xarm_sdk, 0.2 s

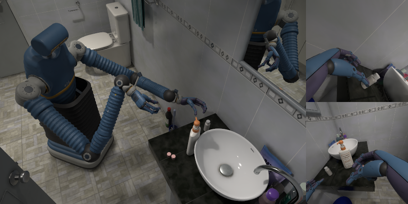R 834 -70 969, 68 39 -62, 50 -86 0, 38, tips 15 15 144, 24 68 142, 7 68 142, -9 31 70. L 1064 96 824, 74 -67 -6, -67 -74 6, 58, tips 15 -5 143, 23 -78 142, 6 -78 142, -10 -78 137. Camera 1136 -853 1867, -27 64 -72, 94 35 -3
right.set_servo_cartesian([834.2, -69.6, 969.0, 179.7, -51.8, 30.5])
right.set_gripper_position(281)
right.move_thumb(14.9, 14.7, 144.3)
right.move_index(23.9, 68.3, 141.9)
right.move_middle(6.6, 67.9, 142.1)
right.move_ring(-8.8, 31.3, 70.2)
left.set_servo_cartesian([1063.8, 96.3, 823.8, 137.4, -85.2, 0.2])
left.set_gripper_position(425)
left.move_thumb(15.2, -4.7, 143.4)
left.move_index(22.7, -77.6, 142.3)
left.move_middle(6.1, -78.0, 142.1)
left.move_ring(-10.4, -78.3, 137.4)

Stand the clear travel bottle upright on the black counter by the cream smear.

finish()
